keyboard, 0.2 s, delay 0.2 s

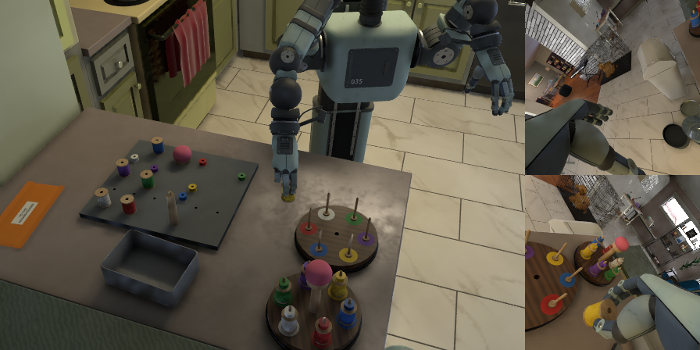R 61 751 827, 0 100 0, -4 0 -100, 25, tips 13 20 104, 20 58 105, 6 58 105, -8 36 47. L 513 630 990, 0 100 0, -38 0 92, 81, tips 13 10 103, 18 -89 104, 3 -89 105, -11 -90 102. Base. Camera 910, 0 66 75, 100 0 0

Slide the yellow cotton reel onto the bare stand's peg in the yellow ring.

R> d37 r6 s24 q3 x15
